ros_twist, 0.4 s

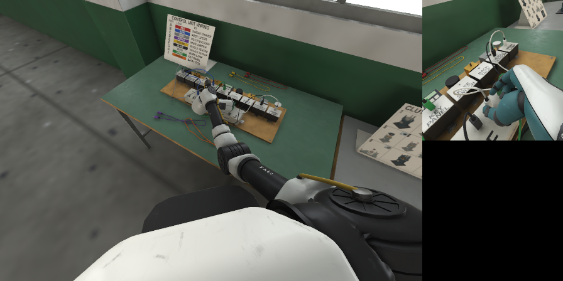R 648 -240 96, 66 -33 -67, -40 -91 6, 12, tips 15 28 124, 15 66 125, 6 44 74, -10 41 65, -21 39 59. Base. Head -12 57. Camera 73 -17 688, 50 -11 -86, -21 -98 0

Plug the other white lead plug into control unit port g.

twist: {linear: {x: -0.009, y: 0.005, z: 0.007}, angular: {x: 0.00, y: 0.00, z: 0.00}}
gripper: {position: 0.014}
thumb: {thumb_x: 0.002, thumb_y: 0.001, thumb_z: 0.001}
index: {index_x: 0.002, index_y: -0.007, index_z: 0.000}
middle: {middle_x: 0.000, middle_y: 0.000, middle_z: 0.000}
ring: {ring_x: 0.000, ring_y: -0.003, ring_z: 0.001}
little: {little_x: 0.000, little_y: 0.000, little_z: 0.000}
cmd_vel: {linear: {x: 0.000, y: 0.000}, angular: {z: 0.000}}
head: {pan: 0.00, tilt: 0.00}
